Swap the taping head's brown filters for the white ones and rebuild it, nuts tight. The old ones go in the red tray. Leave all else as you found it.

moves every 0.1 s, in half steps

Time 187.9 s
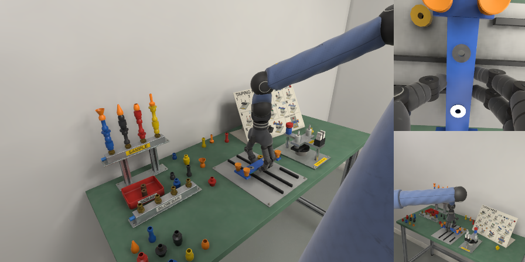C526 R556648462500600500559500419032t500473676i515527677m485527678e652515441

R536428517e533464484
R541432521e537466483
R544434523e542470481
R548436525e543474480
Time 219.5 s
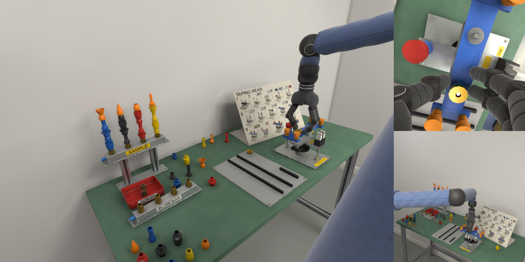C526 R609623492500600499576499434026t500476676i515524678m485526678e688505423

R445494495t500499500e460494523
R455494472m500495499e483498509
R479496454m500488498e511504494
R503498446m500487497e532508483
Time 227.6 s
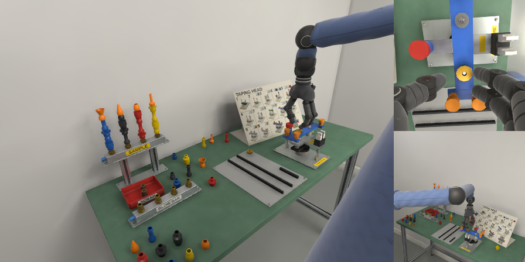C526 R603615489501600500549500413038t500469676i515529678m485530678e685503424

R416492521e427492539
R405496521500504500500e413490542
R405500521500504500500
R417512517501504501500
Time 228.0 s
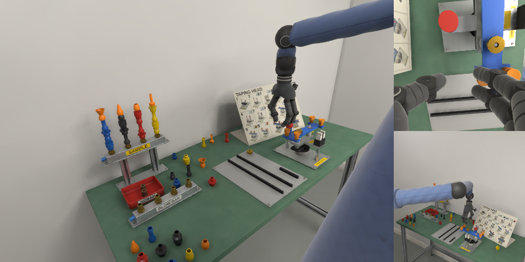C526 R584614495501600499547499412038t500469676i515529678m485530678e669500432

R430530515501504501500
R438554511501504501500
R437576513501506501500
R437586513e433546529
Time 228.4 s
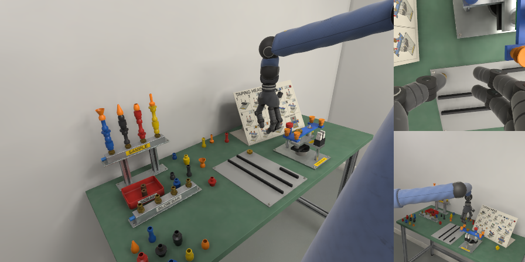C526 R570626498501600499544499410038t500469676i515529678m485530678e655506439

R438586514503504500500
R443580513503504500500
R449574508503506503500
R459558506503504503500
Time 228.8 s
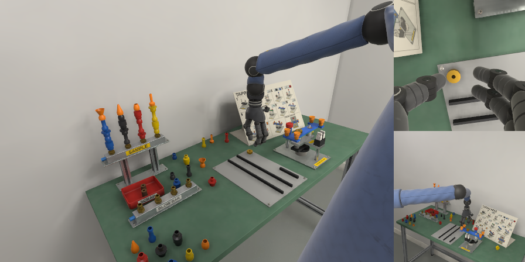C526 R557644501501600499541499409038t500469676i515529678m485530678e641516444

R472540504
R485518502
R496504499
hold
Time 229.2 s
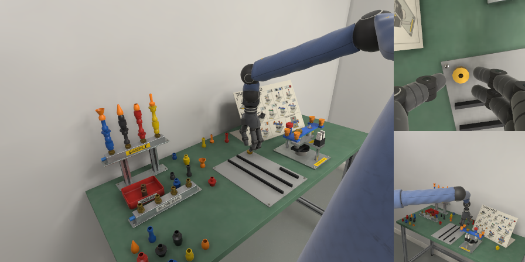C526 R554650502500600500540500408038t500469676i515529678m485530678e637520445

hold
hold
R499500499
R499512499
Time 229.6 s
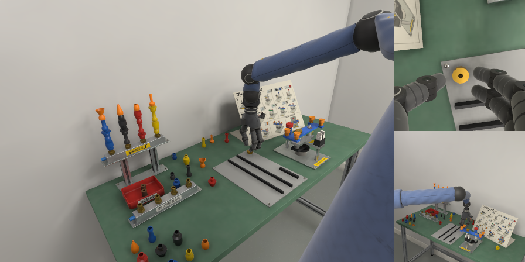C526 R554650502500600500540500408038t500469676i515529678m485530678e637520445

R497526497500502500500
R498530496
R498524496
R500510497
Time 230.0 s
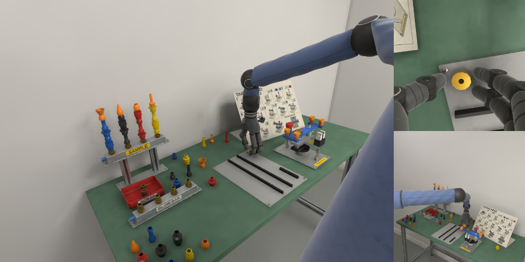C526 R553656502500600500539500408038t500469676i515529678m485530678e636524445

hold
hold
hold
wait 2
Rt500504501i500495500m500495500
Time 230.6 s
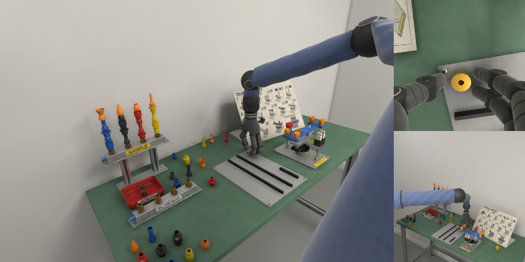C526 R554656502500600500539500408038t500469676i515529678m485530678e636524445

hold
Ri500495500m500495500
Rt500505500i500495500m500495500
Rt500506500i500495500m500495500
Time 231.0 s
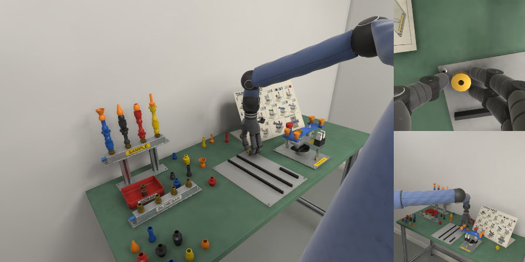C526 R554656502500600500539500408028t500473677i515524678m485524678e636524445

Rt500506500i500495500m500495500
Rt500506500i500495500m500495500
Rt500502499i500499499m500499499
Rt500504498i500497499m500497499
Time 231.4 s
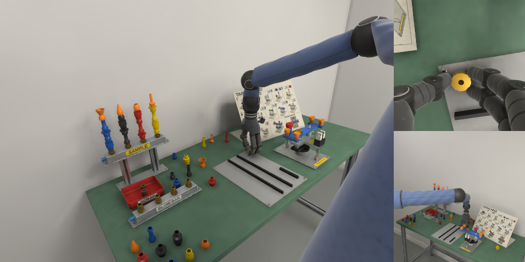C526 R554656502500600500539500408021t500477677i515521678m485522678e636524445

Rt500507497i500495498m500495498
Rt500509497i500494498m500493498
Rt500508497
R506486497t500505498i500495498m500495498
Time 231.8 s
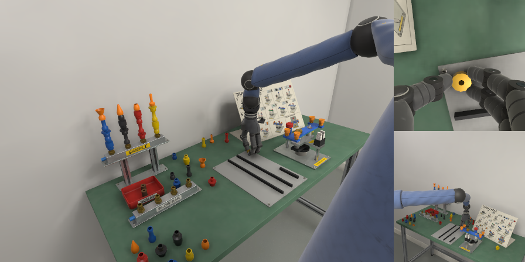C526 R554656502500600500539500408020t500479676i515521678m485521678e636524445

R517468496
R534446498e528470493
R545428498i500496499m500496499e536458490
R551416498t500506498
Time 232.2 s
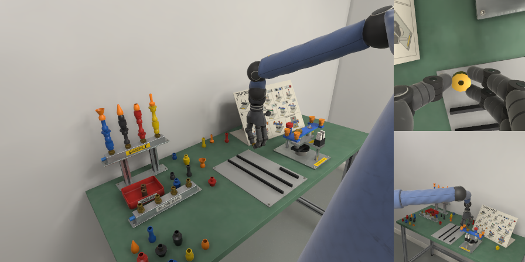C526 R561645502500600500539500408020t500478676i515520678m485521678e643518443

R554412498
R555410496t500507498i500495499m500495499
R557410497i500494498m500494498
R557414497t500508498
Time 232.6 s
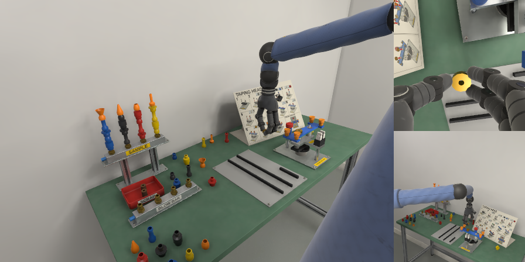C526 R573626502499600501539501408020t500478676i515521678m485521678e656508439

R558422496m500493498
R562438497e544472478
R569460498e543482480
R579480496
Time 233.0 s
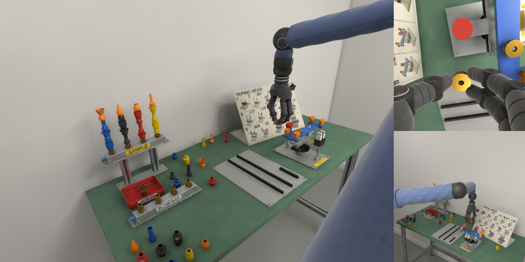C526 R588616502500600500539500408020t500478677i515520678m485521678e667502433

R593494496
R600502497t500506497i500495498m500495498
R603504497t500505498i500496499
R596504496e557510470
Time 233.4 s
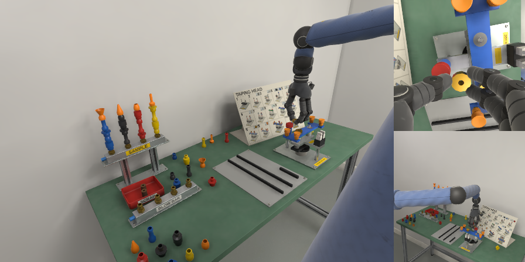C526 R610617502499600500539500408020t500478676i515520678m485521678e682504426

R586504495m500496499e550510472
R566504496t500506498e534508480
R549504496
R531500499
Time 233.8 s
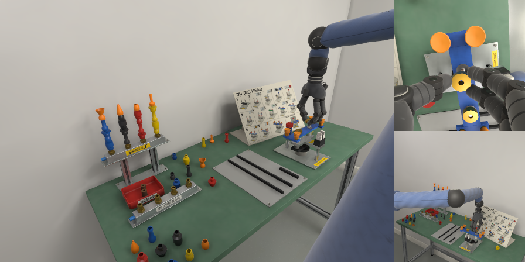C526 R623618501500600500539500408020t500478676i515521678m485521678e691505421

hold
hold
R498496496
hold
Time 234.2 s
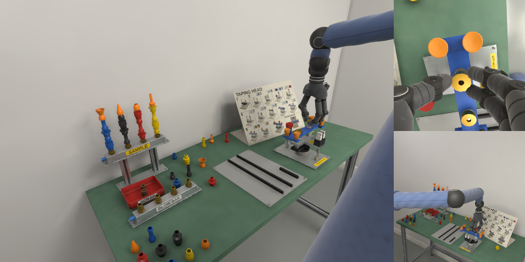C526 R624618501500600500539500408020t500478676i515521678m485521678e692506420

hold
hold
hold
R498494496
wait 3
R497498497
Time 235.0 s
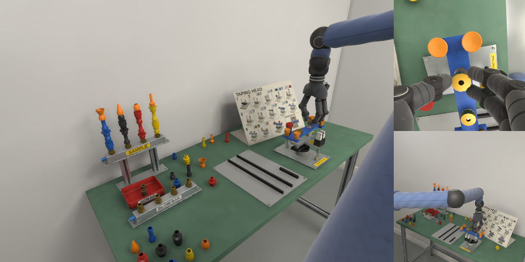C526 R624618501500600500539500408020t500478676i515521678m485521678e693506420

R497502497
R500506497500498500500
R500506497
R500504497
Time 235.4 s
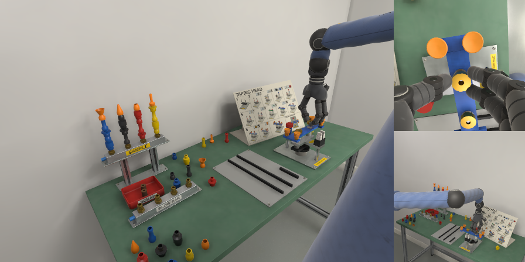C526 R624620501500600500540500408020t500478676i515521678m485521678e692506420

R497504497
R497506497
R498506496
R500504497
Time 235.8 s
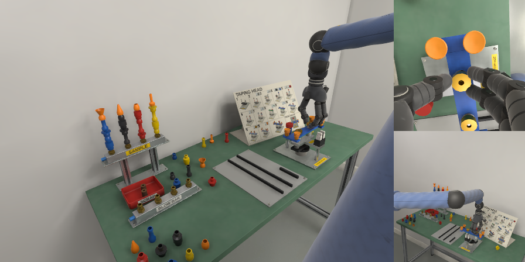C526 R624622501500600500540500408020t500478676i515521678m485521678e692507421

hold
Ri500495498m500495498
Rt500507498m500494498
Rt500506498m500495498
Rt500503499i500498499m500498499
Rt500499500i500500501m500500501
Rt500498500i500502500m500502500
Rt500497500i500503500m500503500
hold
